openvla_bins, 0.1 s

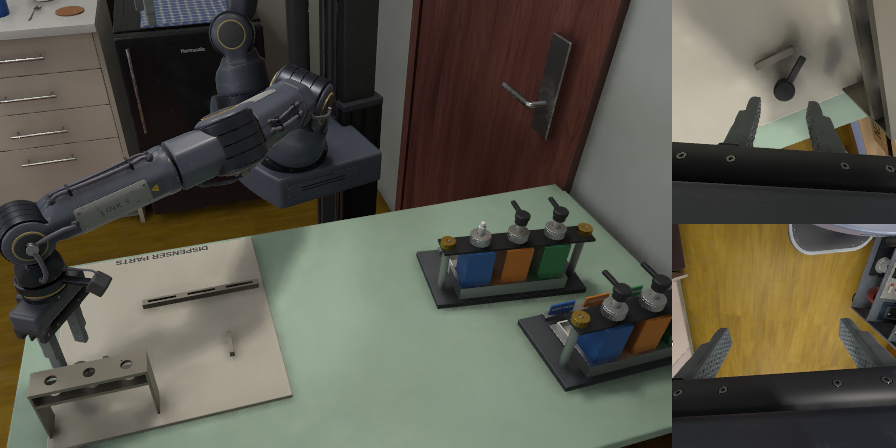R -465 -516 1408, -1 78 62, 47 55 -69, 110. L -412 192 891, 0 81 59, -23 57 -79, 46. Base. Camera 775, 1 -78 -62

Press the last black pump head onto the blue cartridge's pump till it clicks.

128 128 128 128 128 128 255 130 131 128 130 131 132 107 128 128 128
